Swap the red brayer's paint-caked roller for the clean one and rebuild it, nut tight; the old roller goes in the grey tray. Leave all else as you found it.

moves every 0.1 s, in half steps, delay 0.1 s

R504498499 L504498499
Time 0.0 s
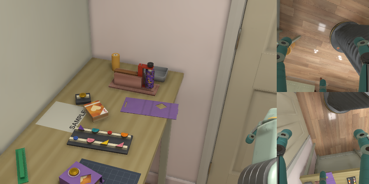C535 R650619437500600501414500448142t500418647i571541647m429541647e716582444 L590634379500600500586500551142t500582647i571459647m429459647e556601324

B502501501
B506502503
L500498500 B511505507
B517507510
B523510513
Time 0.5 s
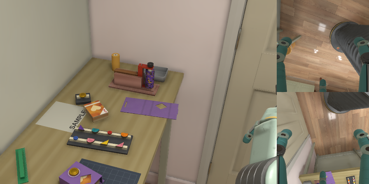C535 R646619439500600501415500447142t500418647i571541647m429541647e713582446 L587634380500600500585500553142t500582647i571459647m429459647e554601324

B529512517
L500498500 B534514520
B538516522
B542518525
B545520527
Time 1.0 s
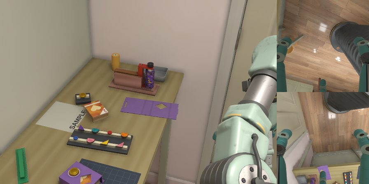C535 R623619446500600500419500441142t500418647i571541647m429541647e692582457 L568634384500600500581500558142t500582647i571459647m429459647e541601325

B549522529
B552523531
B554524532
B555525533
B556525534
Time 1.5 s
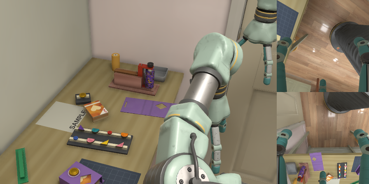C535 R586619454500600500426500433142t500418647i571541647m429541647e654582472 L538634386500600500574500567142t500582647i571459647m429459647e518601324

B557525534
B557525534
B557525533
R502498499 B555525533
B553524532
